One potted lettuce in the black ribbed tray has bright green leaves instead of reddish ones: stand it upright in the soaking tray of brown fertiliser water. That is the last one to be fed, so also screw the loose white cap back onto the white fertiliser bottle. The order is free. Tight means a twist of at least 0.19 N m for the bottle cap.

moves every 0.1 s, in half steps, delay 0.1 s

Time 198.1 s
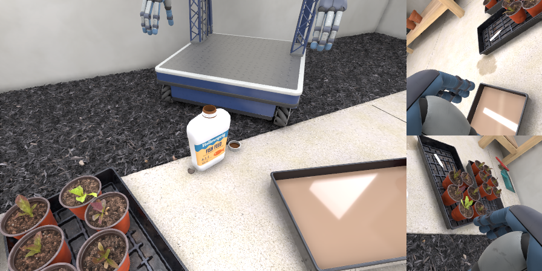C540 R472540412500600500464500407081t513490603i518589604m503590605r489590602e440429406 L569541385500600500536500593081t513510603i518411604m503411605r489410602e595423372

hold
R500502500 L500502500
R500510500e500510500 L500510500e500510500
R500520500e500520500 L500520500e500520500
R501528502e500528500 L500528500e500530500
R500536500e500538500 L500536500e500538500
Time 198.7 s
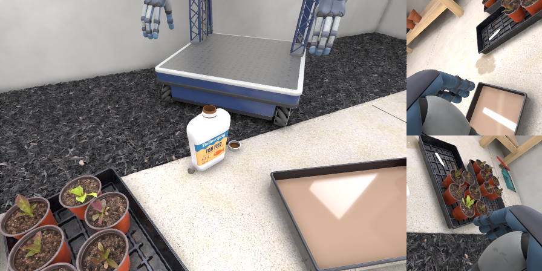C540 R472543412500600500464500407081t513490603i518589604m503590605r489590602e440432406 L569544385500600500536500593081t513510603i518411604m503411605r489410602e595425372

R500546500e500546500 L500546500e502548499
R500546500e500548500 L500548500e502550499
R500540500e500542500 L501540502e500542500
R500538500e500540500 L500536503e500538500
R501536502e500536500 L498536501e500536500
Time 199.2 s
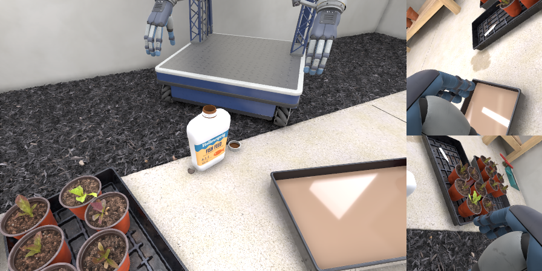C540 R472555412500600500464500407081t513490603i518589604m503590605r489590602e440444406 L570556385500600500536500593081t513510603i518411604m503411605r489410602e595437372

R500536500e500538500 L500538500e500538500
R500534500e500534500 L500532500e500534500
R498530501e500530500 L500528500e498528501
R500534500e500534500 L500534500e498534501
R500540500e500542500 L500542500e500542500
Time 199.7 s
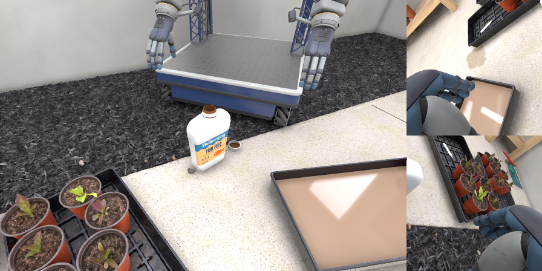C540 R472565412500600500464500407081t513490603i518589604m503590605r489590602e440454406 L569566385500600500536500593081t513510603i518411604m503411605r489410602e595447372

R501540502e500540500 L500540500e500540500
R500540500e500542500 L501540502e500540500
R500538500e500538500 L501538502e500538500
R500538500e500540500 L500538500e500540500
R500534500e500534500 L500534500e500534500
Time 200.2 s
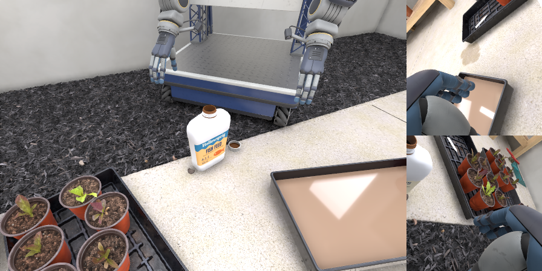C540 R472576412500600500464500407081t513490603i518589604m503590605r489590602e440465406 L569577385500600500536500593081t513510603i518411604m503411605r489410602e595458372

R500534500e500536500 L500536500e500536500
R501534502e500536500 L500534500e500536500
R500532500e500534500 L500532500e500532500
R500530500e500530500 L500530500e500530500
R500532500e500532500 L500532500e500532500
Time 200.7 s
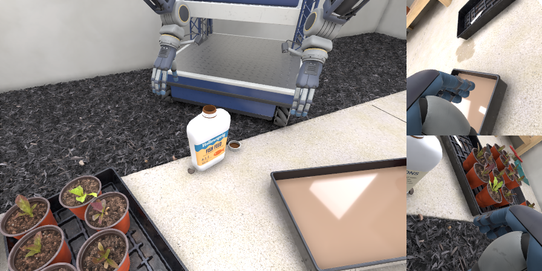C540 R472585412500600500464500407081t513490603i518589604m503590605r489590602e440474406 L569586385500600500536500593081t513510603i518411604m503411605r489410602e595468372

R500532500e500532500 L500532500e500532500
R500532500e500532500 L500532500e500532500
R500532500e500532500 L500530500e498532501
R500532500e500532500 L498532501e498532501
R500526500e501526502 L500528500e500528503
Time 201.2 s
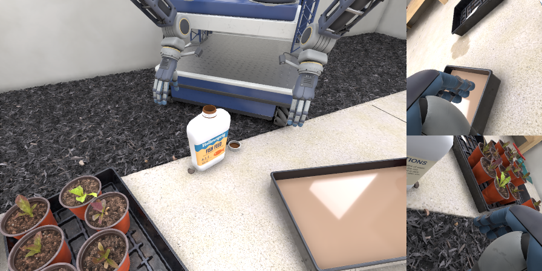C540 R472595412500600500464500407081t513490603i518589604m503590605r489590602e440483406 L569595385500600500536500593081t513510603i518411604m503411605r489410602e595477372

R500518500e501518502 L500518500e500518503
R500508500 L500508500
hold
hold
hold
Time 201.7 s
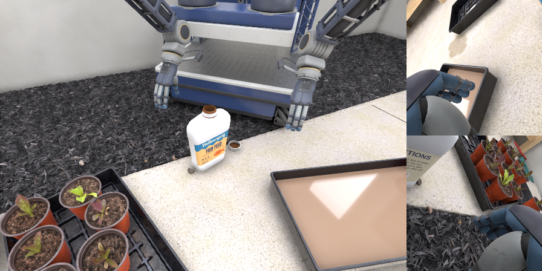C540 R472598412500600500464500407081t513490603i518589604m503590605r489590602e440487406 L569599385500600500536500593081t513510603i518411604m503411605r489410602e595481372

hold
hold
Lr500503501
Li501500500m501500500r500520500
Li502500500r501549484
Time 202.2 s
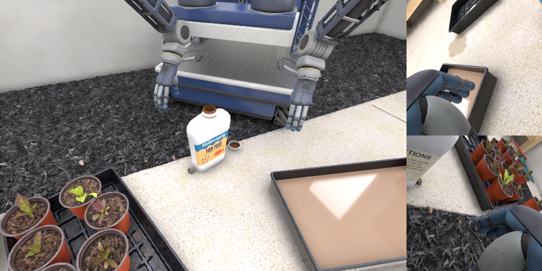C540 R472598412500600500464500407081t513490603i518589604m503590605r489590602e440487406 L569599385500600500536500593081t513510603i518411604m504411605r489416603e595481372

Lm502500500r502551462
Lr502533458
hold
hold
Lr500500495
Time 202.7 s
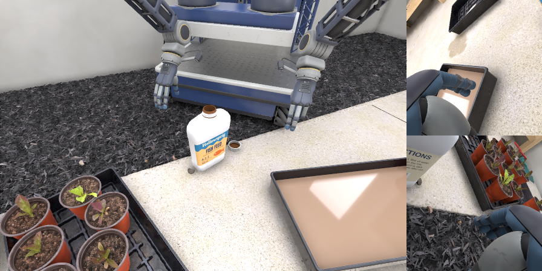C540 R472598412500600500464500407081t513490603i518589604m503590605r489590602e440487406 L569599385500600500536500593081t513511603i520411604m505411605r491467560e595481372

Lr500499496
Rr500497501
Ri501500500m501500500r500480499
Ri502500500r501451484
Rm502500500r502450462
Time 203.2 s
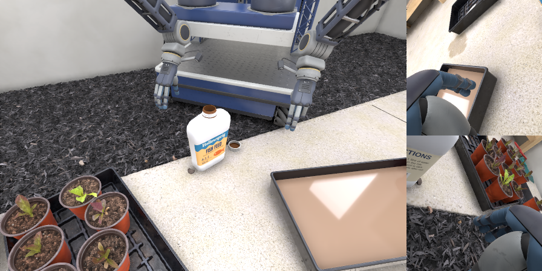C540 R472598412500600500464500407081t513490603i518589604m504590605r489576603e440487406 L569599385500600500536500593081t513511603i520411604m505411605r491466556e595481372

Rr502467458
hold
hold
Rr500500495
R498504501t500508501i500490501m500492500r500501496 Lt500492501i500510501m500508500
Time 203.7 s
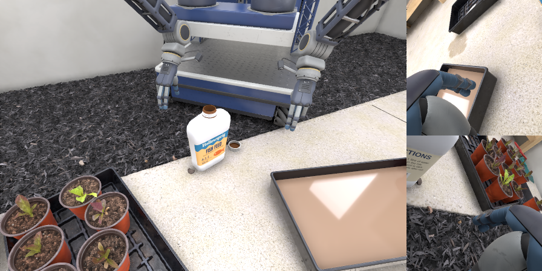C540 R472598412500600500464500407081t513489603i520589604m505590605r491533559e440487406 L569599385500600500536500593081t513511603i520411604m505411605r491466556e595481372

R492512499500498500500t500512501i500486501m500488500 L500498497501498502500t500488501i500514501m500512500
R485522497500490500500t500513501m500488500 L498494494505496506500t500487501m500512500
R485530494500476503500t500505500i500496500m500495500 L497490487512488516500t500495500i500504500m500505500
R494532495498464504500t500502500 L495488481520480525500
R513522497500454503500t500509500i500495500m500496500r500500499 L494488479525476532500t500491500i500505500m500504500r500500498
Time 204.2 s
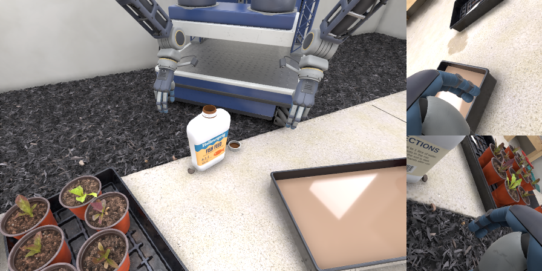C540 R470603411499600500476500403062t513502605i520576605m505577605r491534556e439490407 L569597383491599507530496595062t513498605i520424605m505423605r491466556e596478374

R534508499500450503500t500502500i501500500m500499500r501500500 L497488480527474535500t500497500i500501500m500501500r500500499
R557494499498448504500t500509500i500496500m500495500r500500499 L497488480528472536500t500489500i500504500m500505500r500500499
R574486501498446504500t500497500i500502500m500499500r500500501 L495488481529472538500t500503500i500498500m500501500r500500501
R587480501499446506500t500497500i500501500 L495488481528472536500
R596478499499448506500m500501500 L497490482528472536500m500499500
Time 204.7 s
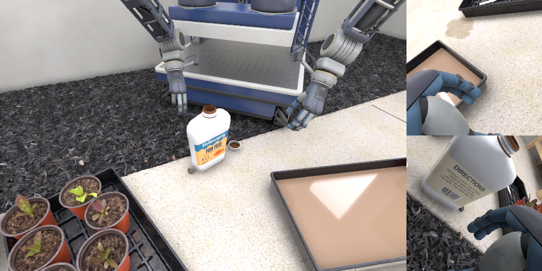C540 R484603410496600498525499403054t513507605i520573606m505574605r492534555e449490400 L566594378456586525510477597053t513492605i520427606m505426605r491466555e611471385

R599478497500450503500 L495490484528472536500
R601482493500452503500 L495492484528472536500
R601492490500458503500 L495492484527472535500
R597502485500466503500e552492485 L499492483527472535500e590638655
R590516479498480501500e579506484 L499490483528472536500e554632628
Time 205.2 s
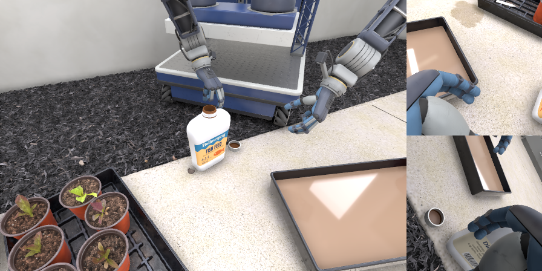C540 R511599408494600495564500423058t513504605i520574606m505574605r492534556e474484391 L563591373424558528497453588058t513496605i520425605m505426605r491466556e638488412

R579534472 L493488485528472536500e523604588
R565554463 L492490486527474535500e507580558
R547568459502500499500 L493492485525478532500e499564538
R528572461 L493492488517484522500
R513566467 L494494492510490513500
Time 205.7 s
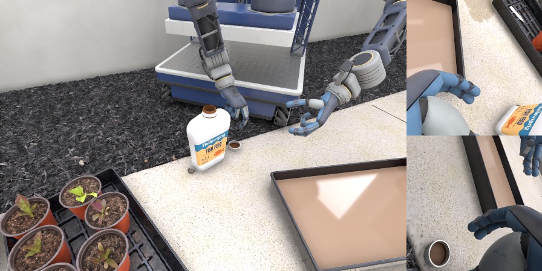C540 R529613399494600495568500427058t513504605i520574606m505574605r492534556e491492387 L561587368405525518496431572058t513496605i520425605m505426605r491466556e645514435

R503548478 L498496494505494506500
R499528486
hold
R499502498
hold
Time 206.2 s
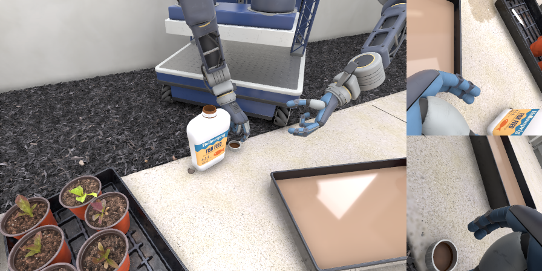C540 R529622394494600495568500427058t513504605i520574606m505574605r492534556e492502387 L561586367403520515496428570058t513496605i520425605m505426605r491466556e645517436

hold
R500506500t500501500m500499500
R500514500t500506500i500498500m500497500r500500499 L500498500
R499526498t500502500m500498500
R500536497t500505500i500497500m500497500
R500540497t500499500i500499500m500499500
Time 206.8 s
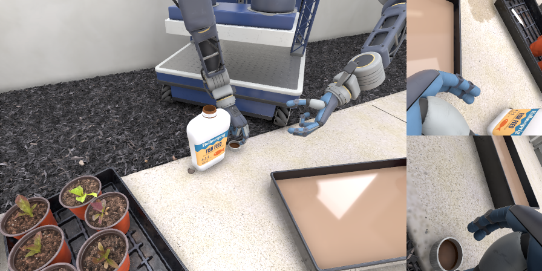C540 R529627394494600495568500427053t513507605i520573606m505572605r492534555e492505387 L561586367403520516496428570058t513496605i520425605m505426605r491466556e645517436

R500540497
R499530498m500501500
R499518498
hold
hold
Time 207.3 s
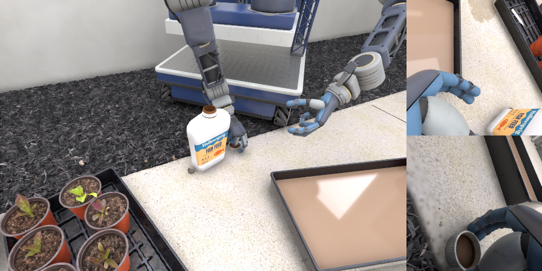C540 R529635393494600494568500427053t513507605i520572606m505572605r492534555e492513388 L561586367403520516496428570058t513496605i520425605m505426605r491466556e645517436

R500500500t500504500i500496500m500495500
hold
Rt500504500i500496500m500495500
Rt500504500i500495500m500495500
Rt500504500i500495500m500495500
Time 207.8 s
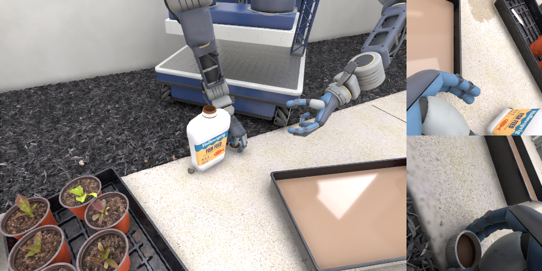C540 R529635393494600494568500427044t513510605i520568606m505567605r492534555e492513388 L561586367403520516496428570058t513496605i520425605m505426605r491466556e645517436

Rt500504500i500495500m500495500
Rt500499500i500494500m500500499
Rt500503499i500498499m500498499
Rt500510499i499497499m500496499r500500499
Rt501518497i499495498m500493498r500500497
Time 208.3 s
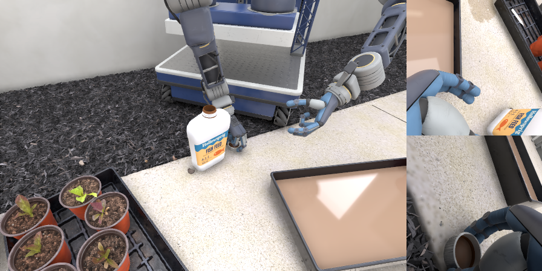C540 R529635393494600494568500427040t513511605i520563605m505564605r492534555e492513388 L561586367403520516496428570058t513496605i520425605m505426605r491466556e645517436

Ri499493499m500493498
Rt501516497i499492499m500491498
Rr500500498
Rr500500498
Rr500500498
hold
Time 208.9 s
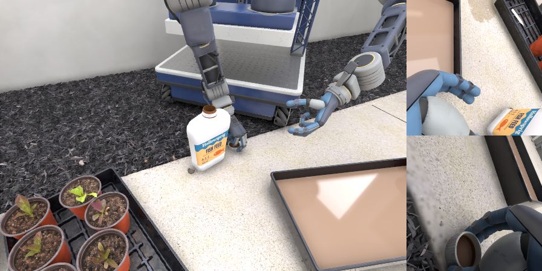C540 R529635393494600494568500427038t513513604i520563605m505563605r492534551e492513388 L561586367403520516496428570058t513496605i520425605m505426605r491466556e645517436

Rr500501498
R502498499
R507488502 L499498498501500502500
R515474503r500501498 L498494497502498503500
R526452500 L498490494505494506500
R535432496502500496500 L499486493509492511500
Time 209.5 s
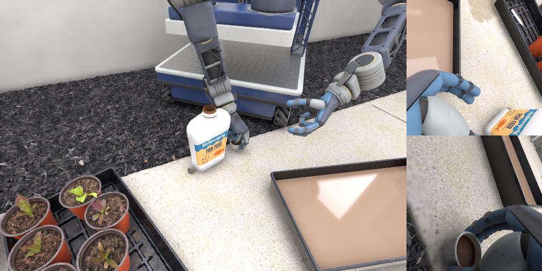C540 R532631393494600495568500427038t513513604i520563605m505563605r492535548e494511388 L560585366403518515497427569058t513496605i520425605m505426605r491466556e645517436

R537416486509500485500 L502488493513486517500
R534410476516502472500 L507492492517480525500
R527410459523504462500e387440511 L511496494522478528500
R517416447528504455500 L515498496523478530500e495528526
R507422434529504452500 L513500497522478528500e496516518
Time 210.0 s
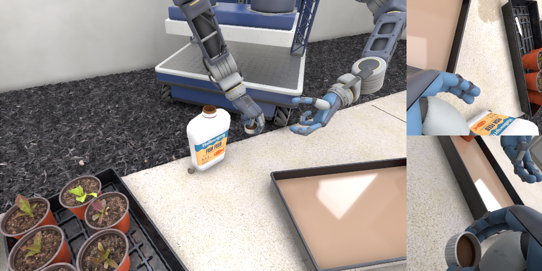C540 R542605385522597511566494425038t513513604i520563605m505563605r492536547e474491390 L562582364400494498504416554058t513496605i520425605m505426605r491466556e644525443

R499430427530504451500 L512504499522478528500e497514515
R494436421530504451500 L505504496523478530500e497514510
R489440415528504451500 L499502493523478530500e496514505
R487440411528506451500 L490498490522478528500
R488440416529506452500e489638561 L479494486522478528500e491524505
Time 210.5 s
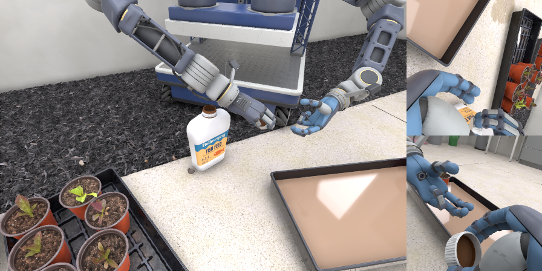C540 R542588366559575531559487420038t513513604i520563605m505563605r492536547e440515407 L564582362407472475517409538058t513496605i520425605m505426605r491466556e644528445

R496440430525504458500e520576520 L468488482520480525500e492520493
R501444443520502464500e526534495 L461484479516484521500
R505456461513502477500e521504484 L464484483510490513500
R506470475504500489500e512486483 L475488487505494506500
R504486489 L487494493
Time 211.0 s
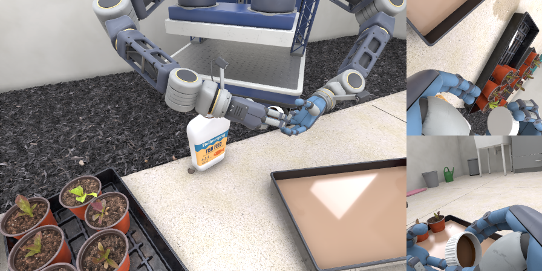C540 R542573351579546540552485416038t513513604i520563605m505563605r492536547e442534413 L555578357418461458529409528058t513496605i520425605m505426605r491466556e641534444

R503496498 L496498498500500500500
R501500502500502500500
R501500502
hold
hold
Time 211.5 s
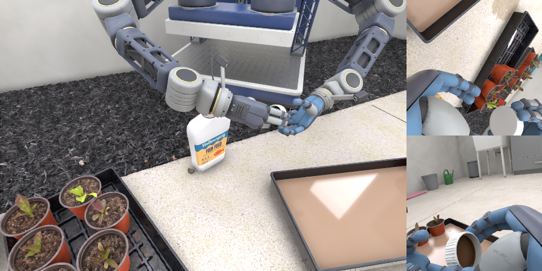C540 R542572350580546540551484416038t513513604i520563605m505563605r492536547e442533412 L554578356419460457530409528058t513496605i520425605m505426605r491466556e641534443

hold
L494496499t500497500i500501500m500501500
L486492495500500497500t500490500i500504500m500505499r500500498
L476488488502500496500t500496500i500502500m500502500r500500499
L469484486t500489499i500506500m500506499r500500498
